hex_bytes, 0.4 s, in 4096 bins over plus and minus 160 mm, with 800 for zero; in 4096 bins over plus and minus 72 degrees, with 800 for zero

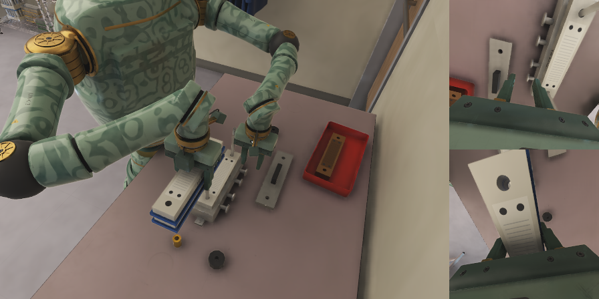R -46 524 412, 0 100 0, 91 0 -41, 59. L 110 640 572, -1 100 0, -91 -1 41, 37. Base. Camera 752, 3 72 70, 100 -5 0

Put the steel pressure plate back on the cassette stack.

C5180181B8008008008CC56A5098D3800800800AA7800800800
